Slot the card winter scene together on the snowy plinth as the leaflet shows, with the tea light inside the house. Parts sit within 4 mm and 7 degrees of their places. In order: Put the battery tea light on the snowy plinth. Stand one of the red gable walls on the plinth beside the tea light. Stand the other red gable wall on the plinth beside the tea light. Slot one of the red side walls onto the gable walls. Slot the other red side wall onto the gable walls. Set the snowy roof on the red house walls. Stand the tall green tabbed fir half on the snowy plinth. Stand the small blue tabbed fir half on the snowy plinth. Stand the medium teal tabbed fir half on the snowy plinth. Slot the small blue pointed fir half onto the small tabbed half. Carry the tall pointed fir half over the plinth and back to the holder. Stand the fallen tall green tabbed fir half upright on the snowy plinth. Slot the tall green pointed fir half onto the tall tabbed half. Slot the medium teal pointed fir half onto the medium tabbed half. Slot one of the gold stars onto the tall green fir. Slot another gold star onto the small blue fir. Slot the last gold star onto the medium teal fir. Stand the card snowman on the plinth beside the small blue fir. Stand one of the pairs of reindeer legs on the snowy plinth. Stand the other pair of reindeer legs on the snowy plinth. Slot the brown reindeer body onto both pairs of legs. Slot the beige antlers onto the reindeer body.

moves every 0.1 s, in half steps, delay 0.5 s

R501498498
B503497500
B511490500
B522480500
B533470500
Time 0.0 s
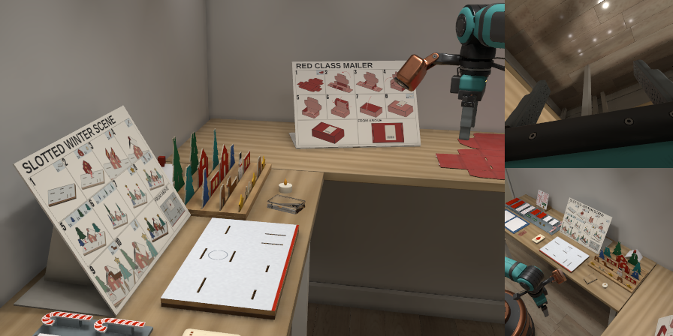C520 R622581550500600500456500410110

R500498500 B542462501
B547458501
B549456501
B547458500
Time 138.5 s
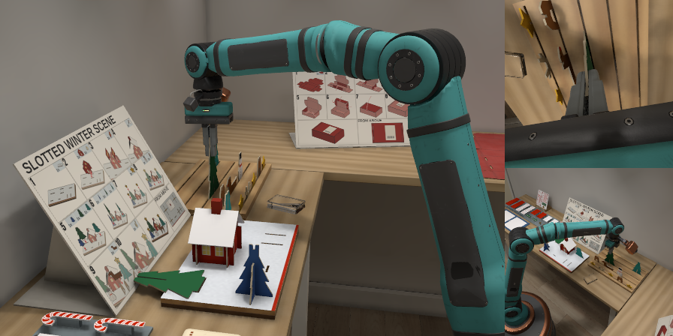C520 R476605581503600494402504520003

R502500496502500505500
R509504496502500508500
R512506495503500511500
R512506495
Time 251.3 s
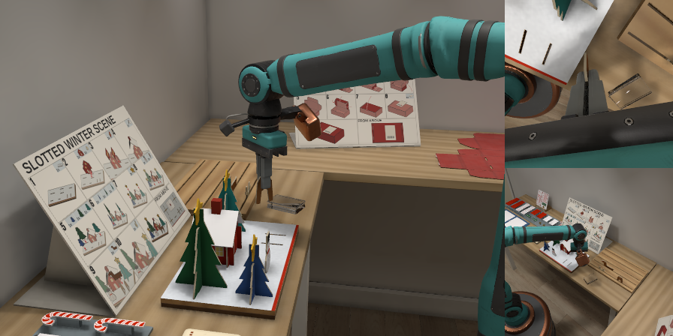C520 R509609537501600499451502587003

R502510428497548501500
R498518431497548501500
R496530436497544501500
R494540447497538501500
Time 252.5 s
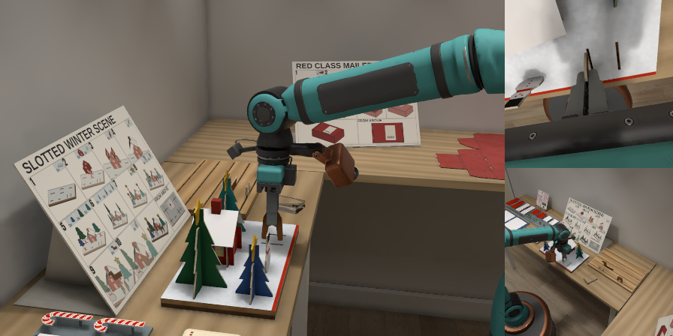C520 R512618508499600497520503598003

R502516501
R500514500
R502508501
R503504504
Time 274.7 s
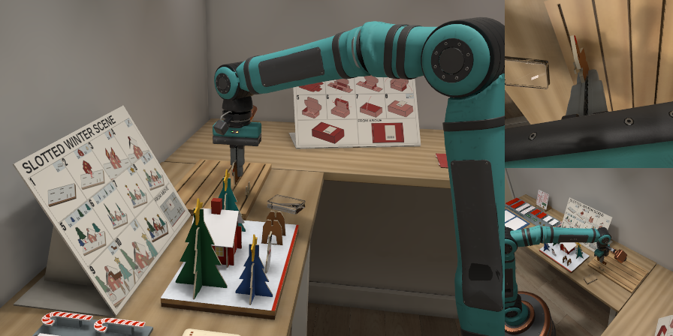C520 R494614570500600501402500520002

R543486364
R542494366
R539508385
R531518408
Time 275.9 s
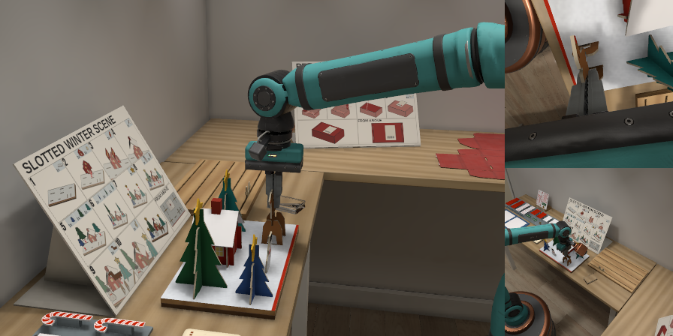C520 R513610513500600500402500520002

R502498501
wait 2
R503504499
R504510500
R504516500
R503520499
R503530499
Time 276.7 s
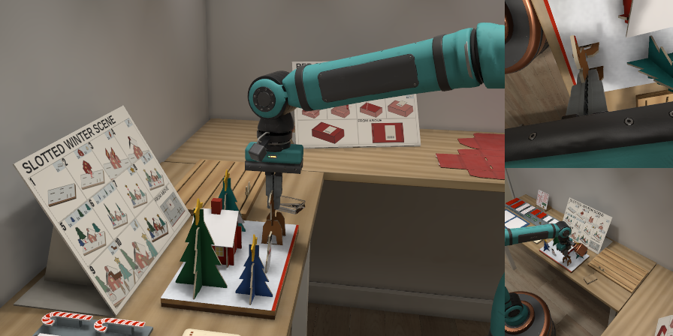C520 R513611513500600500402500520002

R501536498
R502530501
R500516500
hold
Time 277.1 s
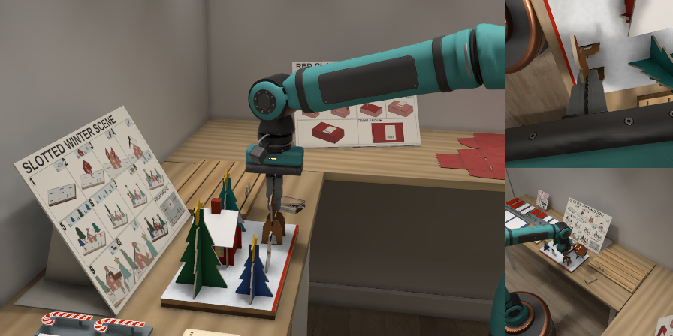C520 R513612513500600500402500520002

hold
R503498499501500503520
hold
hold
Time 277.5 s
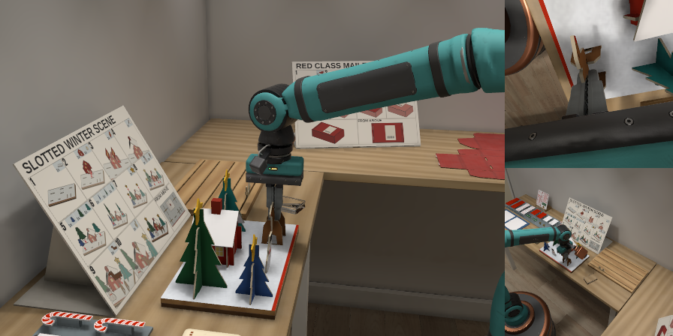C520 R513618513500600500402500520002

R501498498500500500500
hold
hold
hold
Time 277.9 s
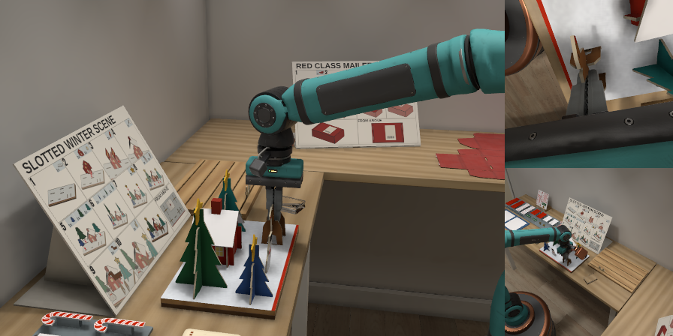C520 R513618513500600500402500520002

R501476507
R497452519
R491436547
R484438576
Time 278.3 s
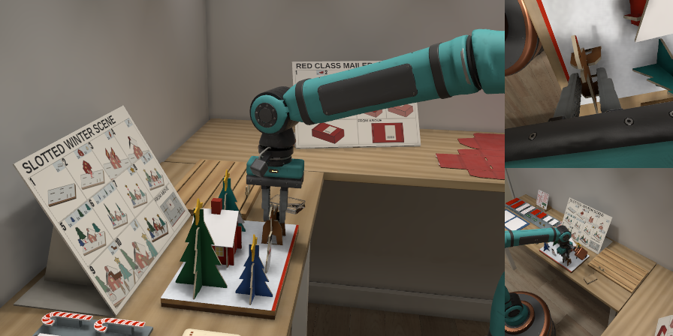C520 R513618513499600500402499520022

R476458603
R472476619
R471496625
R472508628
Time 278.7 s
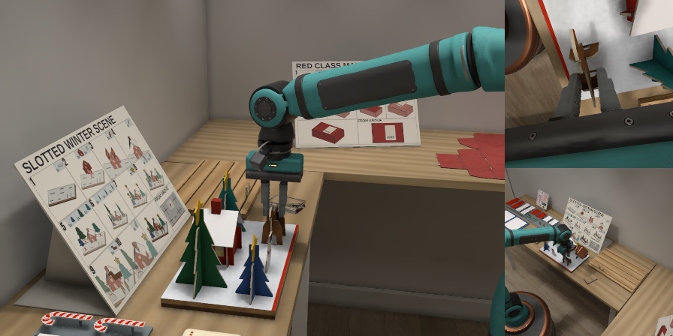C520 R513614515499600500402499520022

R472516628
R472520628
R471524625
R473528622
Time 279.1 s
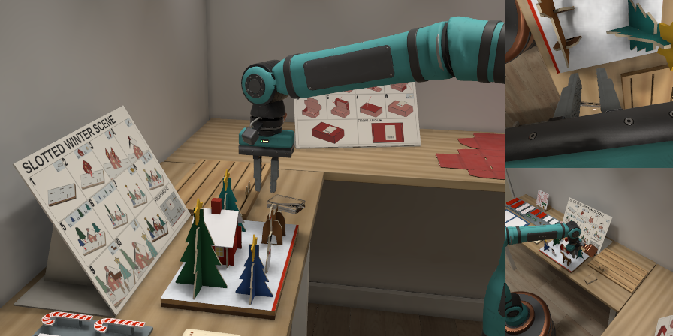C520 R509608529499600500402499520022

R476532603
R482534584501500498500
R490524549
hold
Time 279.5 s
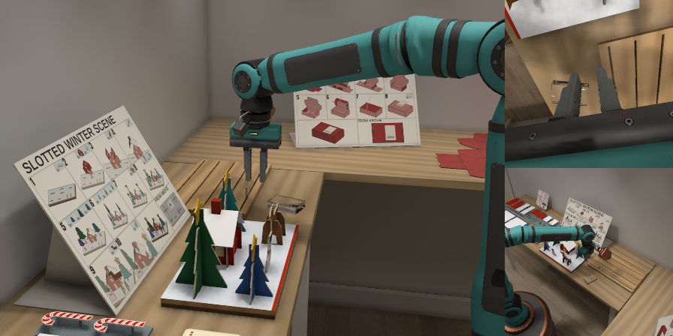C520 R503610553500600500402500520022

hold
hold
hold
hold
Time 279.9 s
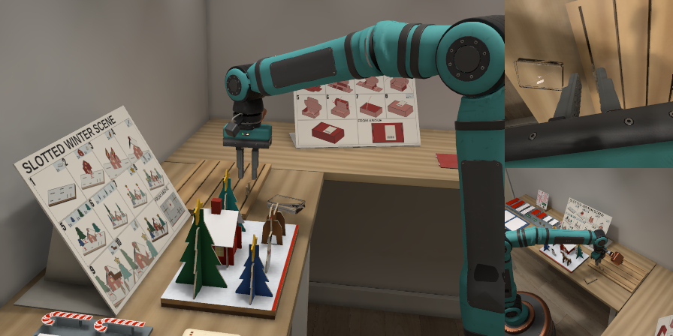C520 R499616570500600500402500520022

hold
hold
hold
R500498496
hold
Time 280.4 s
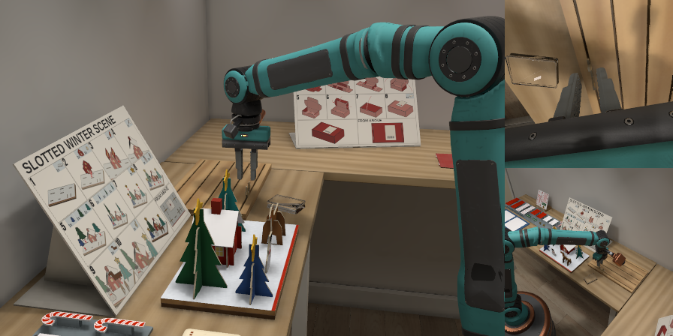C520 R498617572500600500402500520022

hold
R501496498
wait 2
R501522498
R501546498501500503500
R501566498
R501562498
R501542498
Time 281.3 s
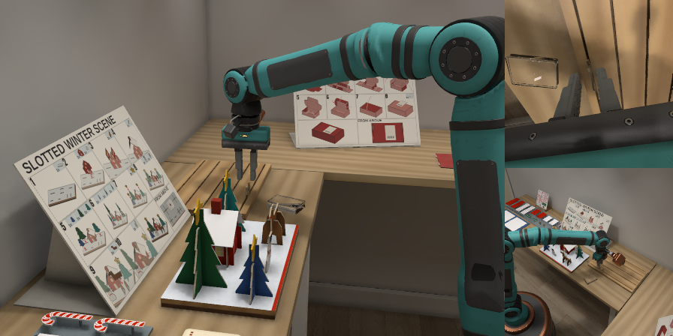C520 R498617572500600500402500520022

hold
hold
R502498496500500500478
hold
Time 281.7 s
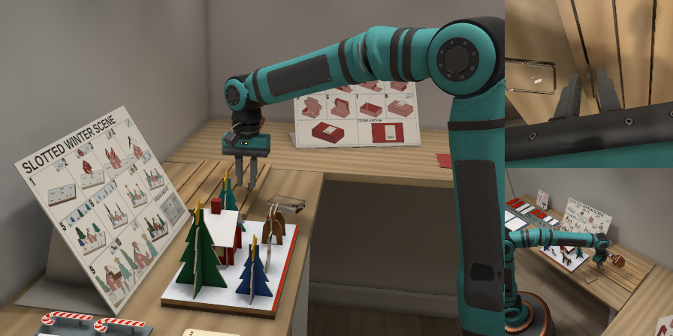C520 R498623572500600500402500520022

hold
hold
hold
hold
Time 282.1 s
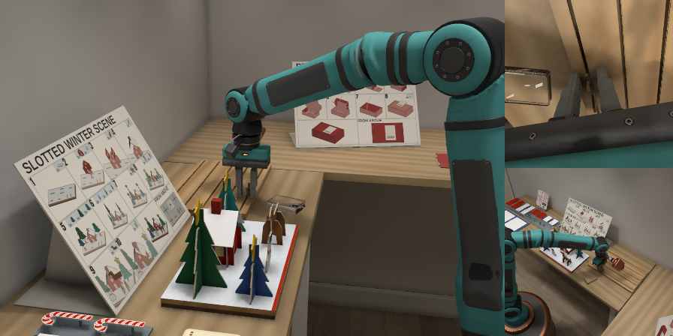C520 R498629572499600500402499520022

R500470496500498500500
R502442488500494500500
R507420470500480500500
R512418448500466500500
R516434432500456500500
R517448425500452500500
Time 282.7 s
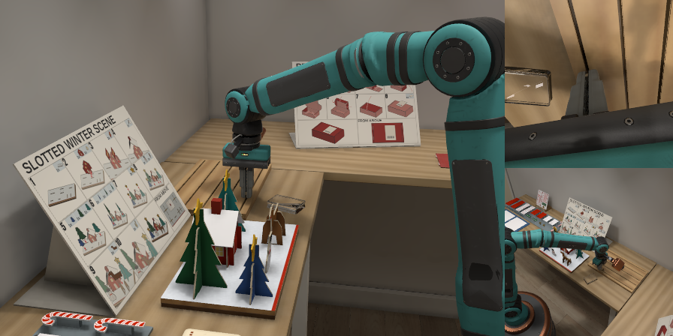C520 R498629572499600500402499520003

R518464424500452500500
R517470425500452500500
R519476426500452500500
R519478426500450500500
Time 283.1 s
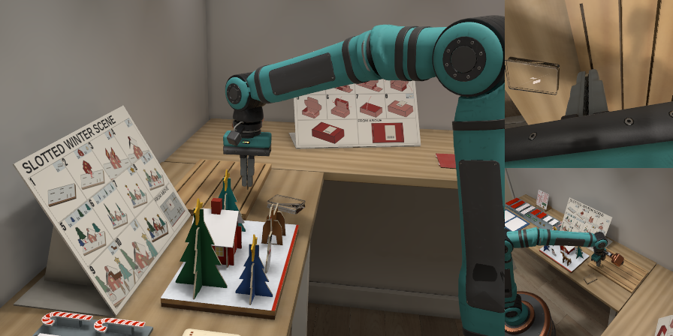C520 R499619568499600500401499511003

R517478425500450500500
R518478424500452500500
R518478424500452500500
R519478426498452499500
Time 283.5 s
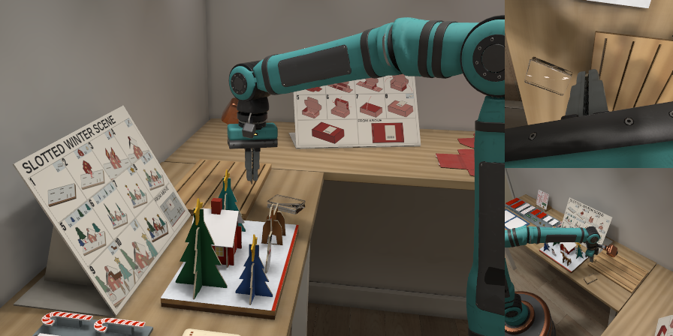C520 R502612556500600500401500483003

R519478426498450499500
R519478426498452499500
R519480426499452502500
R519480426499452502500
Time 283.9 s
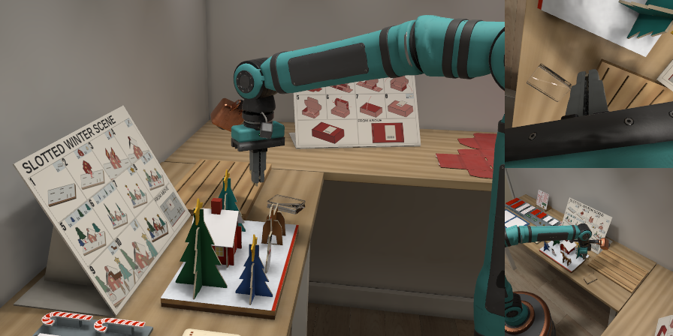C520 R505608544500600500410500456003

R517482425499452502500
R517482425500450500500
R517484425500450500500
R519486426500452500500
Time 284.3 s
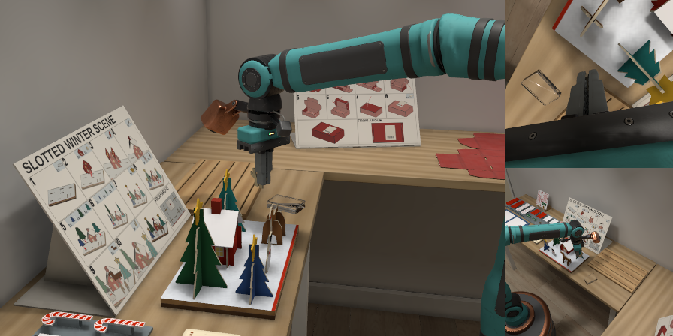C520 R508605532500600500426500432003

R520494429498454499500
R519502435498458499500
R513504455498470499500
hold
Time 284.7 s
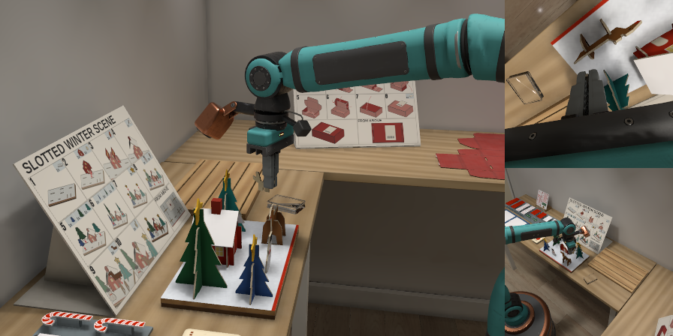C520 R511602520500600500448500414003

hold
R501498498
hold
hold
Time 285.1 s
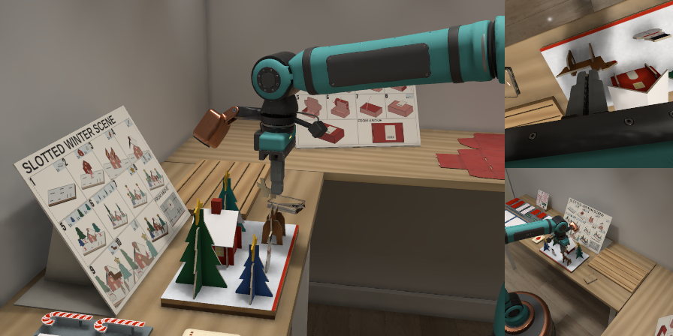C520 R514601508500600501474501404003

R503502499
R503510499
R503516499
R502520501
R502524501
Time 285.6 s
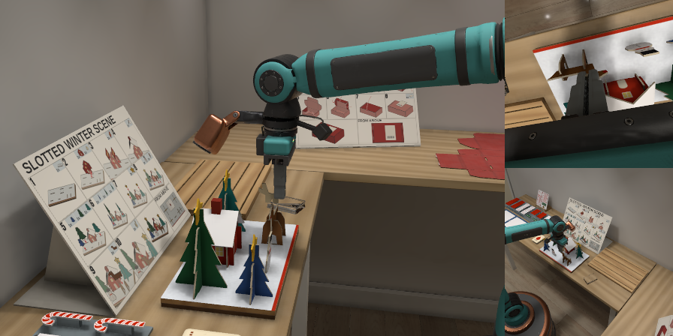C520 R515602505500600500480500402003

R502526501
R503520499
hold
hold
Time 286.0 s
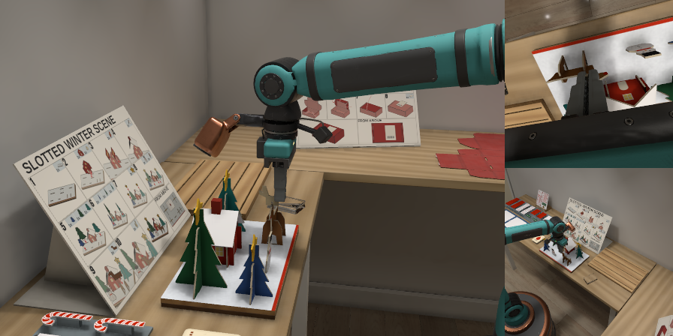C520 R515604505500600500480500402003

hold
hold
hold
hold
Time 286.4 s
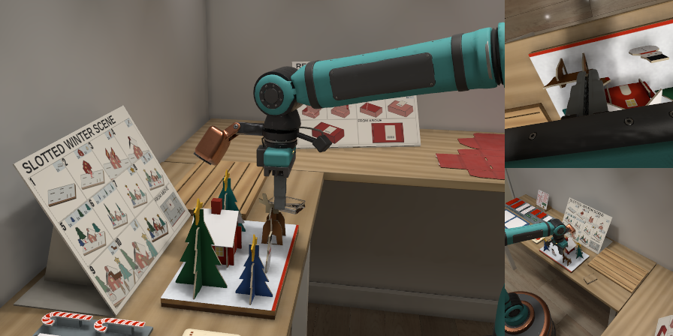C520 R515607505501600500480500402003

R502498501
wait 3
R501498498500500500519
hold
hold
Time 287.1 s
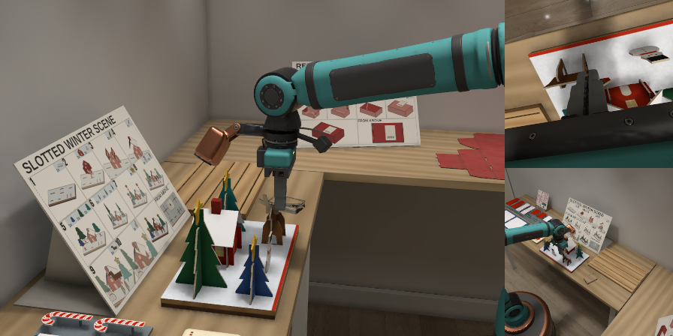C520 R515608505500600500480500402003

hold
hold
hold
hold
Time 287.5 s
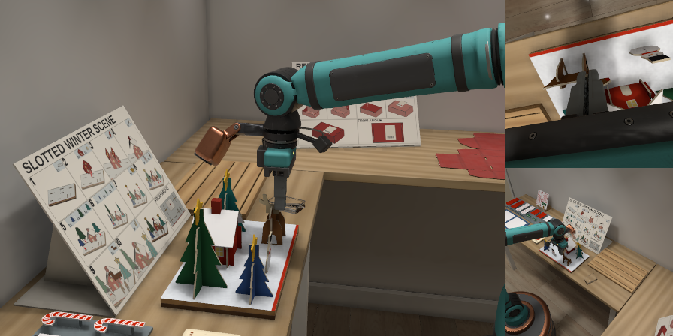C520 R515608505500600500480500402009

R503476499
R503450499
R504416500
R510394498500500500538
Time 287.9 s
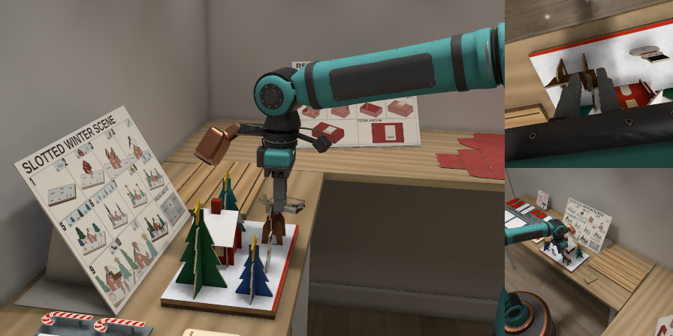C520 R515608505501600500480500402022

R523384494
R542386489
R563394484
R576406482
R575424483
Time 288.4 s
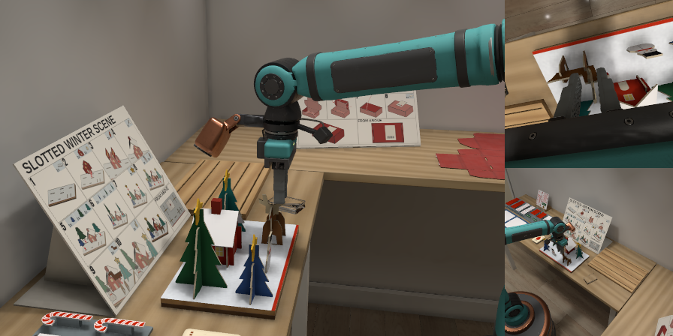C520 R516602505500600500480500402022

R564442487
R541464490500500500500
hold
hold
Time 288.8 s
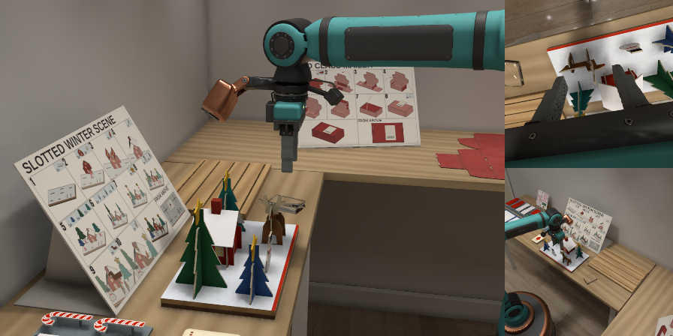C520 R520585504500600500480500402060

hold
hold
hold
hold
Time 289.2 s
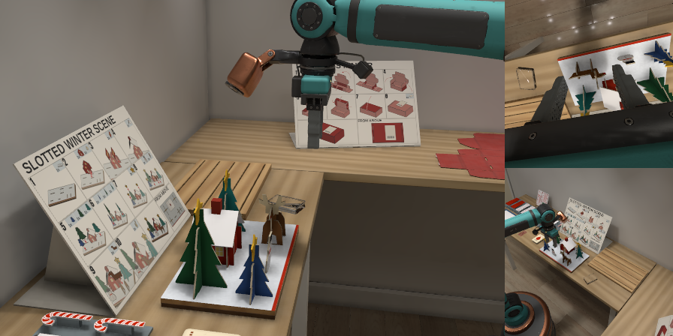C520 R531573502500600500480500402060

hold
hold
hold
hold
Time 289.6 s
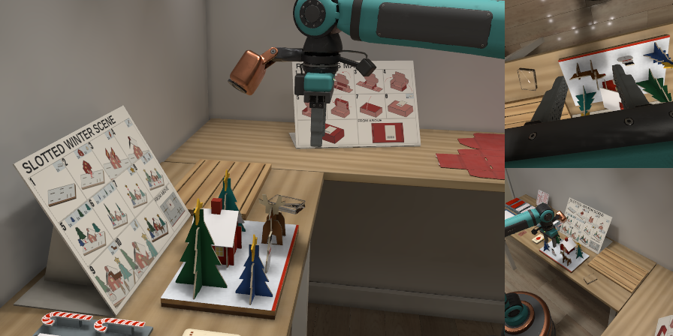C520 R532572502500600500480500402060

hold
hold
hold
hold
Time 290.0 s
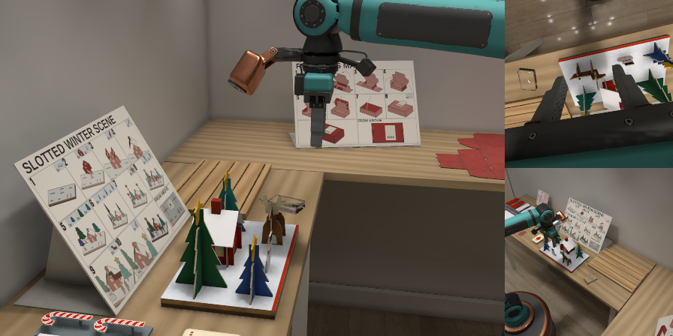C520 R532572502500600500480500402060

R503498499
done
